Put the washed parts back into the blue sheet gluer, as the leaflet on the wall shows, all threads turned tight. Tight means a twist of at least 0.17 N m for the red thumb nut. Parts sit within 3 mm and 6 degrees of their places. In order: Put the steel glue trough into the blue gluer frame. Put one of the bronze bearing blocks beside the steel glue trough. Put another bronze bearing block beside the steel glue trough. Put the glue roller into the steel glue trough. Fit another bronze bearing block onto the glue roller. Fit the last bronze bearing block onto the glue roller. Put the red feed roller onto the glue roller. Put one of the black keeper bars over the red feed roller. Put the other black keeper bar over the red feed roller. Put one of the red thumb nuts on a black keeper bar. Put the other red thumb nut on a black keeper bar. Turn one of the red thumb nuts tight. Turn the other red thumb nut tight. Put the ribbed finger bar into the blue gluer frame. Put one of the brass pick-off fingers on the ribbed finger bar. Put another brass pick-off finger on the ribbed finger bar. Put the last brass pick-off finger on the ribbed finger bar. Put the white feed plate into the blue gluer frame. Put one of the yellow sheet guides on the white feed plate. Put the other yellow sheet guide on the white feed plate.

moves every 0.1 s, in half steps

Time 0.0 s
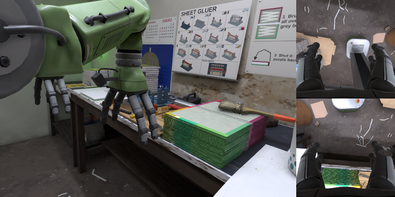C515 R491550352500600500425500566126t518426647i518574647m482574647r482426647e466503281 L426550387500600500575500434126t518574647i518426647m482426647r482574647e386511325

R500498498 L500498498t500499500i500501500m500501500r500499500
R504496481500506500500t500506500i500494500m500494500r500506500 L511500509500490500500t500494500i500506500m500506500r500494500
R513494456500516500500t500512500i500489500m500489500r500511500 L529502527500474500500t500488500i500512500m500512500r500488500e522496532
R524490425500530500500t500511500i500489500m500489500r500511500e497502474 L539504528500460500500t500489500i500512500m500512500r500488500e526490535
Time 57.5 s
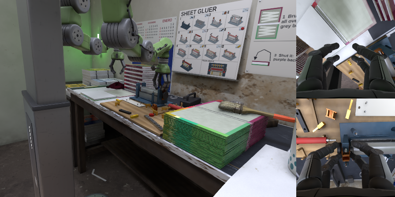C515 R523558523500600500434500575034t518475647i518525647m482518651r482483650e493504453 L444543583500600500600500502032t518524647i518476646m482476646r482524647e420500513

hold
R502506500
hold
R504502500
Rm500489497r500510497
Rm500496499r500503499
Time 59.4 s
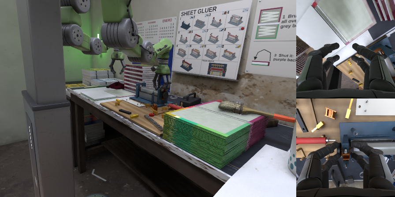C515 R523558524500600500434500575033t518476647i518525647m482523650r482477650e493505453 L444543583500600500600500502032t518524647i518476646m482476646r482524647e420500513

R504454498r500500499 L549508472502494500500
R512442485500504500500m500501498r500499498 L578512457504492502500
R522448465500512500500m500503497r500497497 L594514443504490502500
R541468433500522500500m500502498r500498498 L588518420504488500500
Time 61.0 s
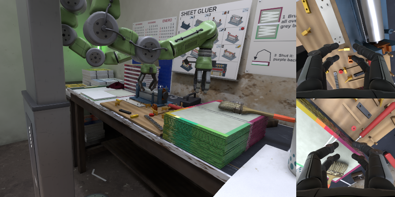C515 R566543452500600501512499599032t518476647i518524647m482524646r482476646e500503421 L503557513495599512594500533034t518525647i518475646m482475647r482524647e434515490

R558498391498538500500 L561572433502490500500
R541500413498528500500 L541572457
R528500441498518498500 L524556477
R513500472498508498500 L509532493
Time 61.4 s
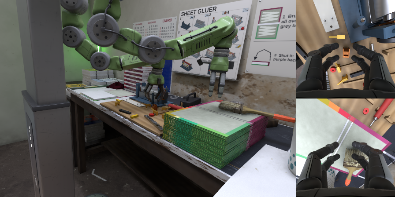C515 R574543434500600501532499595032t518476647i518524647m482524646r482476646e504503416 L512570503494599513593500538034t518525647i518475646m482475647r482524647e440519487

R505500491
hold
hold
hold
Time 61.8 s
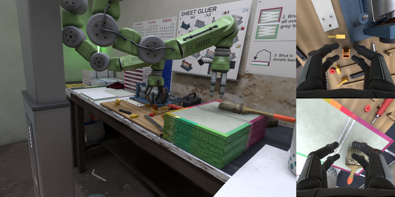C515 R575542433500600500533500594032t518476647i518524647m482524646r482476646e504503416 L512572503495599513593500538034t518525647i518475646m482475647r482524647e440520487

L504502500
hold
hold
L504516502500498502500
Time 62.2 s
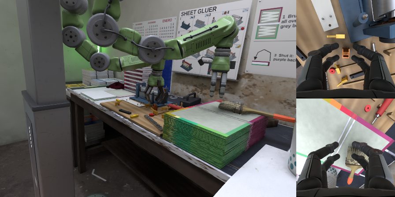C515 R575542433500600500533500594032t518476647i518524647m482524646r482476646e504503416 L512572503495599513593500538034t518525647i518475646m482475647r482524647e440520487

L504530502500496502500
L504536502
L504530500
L504520500
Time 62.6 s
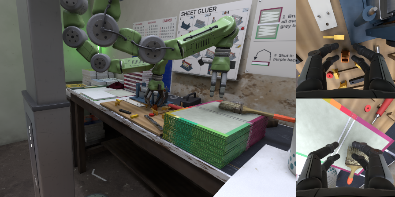C515 R575542433500600500533500594032t518476647i518524647m482524646r482476646e504503416 L512578503494599513592501539034t518525647i518475646m482475647r482524647e440521487

hold
hold
hold
Lm500509501r500491501
hold
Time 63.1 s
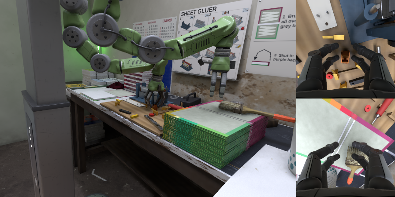C515 R575542433500600500533500594032t518476647i518524647m482524646r482476646e504503416 L512579503494599513592500539034t518525647i518475646m482476647r482523647e440521487

Lm500510501r500490501
Lm500512499r500489499
Lm500512499r500487498
Lm500513498r500486497
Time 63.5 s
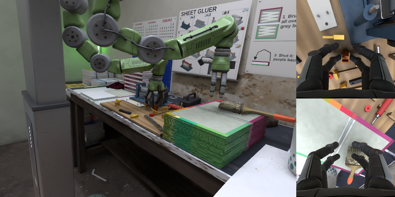C515 R575542433500600500533500594032t518476647i518524647m482524646r482476646e504503416 L512578503494599513592500539034t518525647i518475646m482482649r482517649e440521487

Lm500513497
hold
hold
R496508519500478500500t500495500i500506500m500506500r500494500 L502494500
R488516540500454500500t500493500i500508500m500508500r500493500e487494510 L502480502e498500500
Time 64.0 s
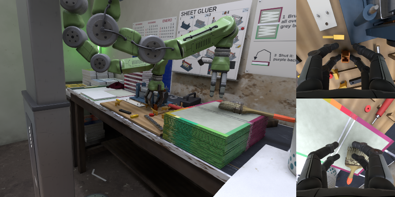C515 R574543434500600500528500596034t518475647i518525647m482525646r482475646e503503417 L512578503494599513592500539034t518525647i518475646m482482650r482517650e440521487

R479522561500424502500i500507500m500507500e489496507 L502452504500496500500e500488502
R472526576500404502500 L501428508500492500500
R469530586500392500500r500498500 L496406521500482498500
R468534588500390500500 L488400538500468498500
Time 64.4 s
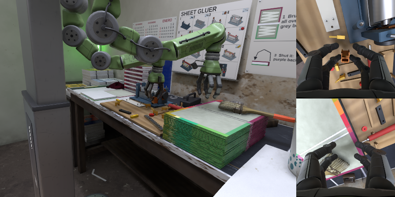C515 R569548448500600500466500594046t518469647i518531647m482531647r482469646e500503420 L511564505494599512589500545034t518525647i518475646m482482650r482517650e441518488

R467530586502388500500 L477410563497444494500
R467530586502388500500 L467428584497422492500
R468534588502388500500 L463450599499410492500
R468540588502388500500 L461462603503406492500
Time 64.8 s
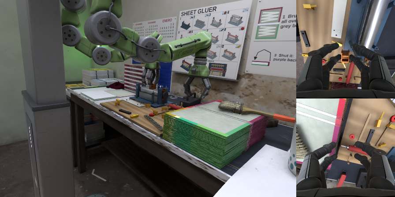C515 R561554466500600500409500542047t518469647i518531647m482532647r482468646e498503425 L505549520495600508558496581034t518525647i518475646m482482650r482517650e439512494

R470548588502388500500 L459476605505404491500
R469554586502388500500 L459482603505406491500
R469556584502392500500 L459486603507406491500
R470554578502400500500 L459486601509406493500
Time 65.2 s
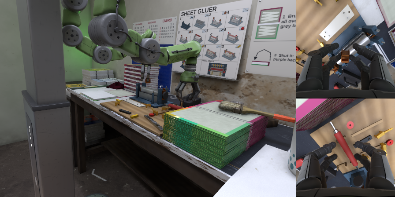C515 R554564484500600500406500465047t518469647i518531647m482532647r482468646e499504432 L496545542497600508495492600034t518525647i518475646m482482650r482517650e437511500

R480548557502428500500 L459486599509408495500
R491540531502460500500 L462488595510414497500
R499526510502484500500 L472498576508432499500
Re500490502 L482512550508452499500
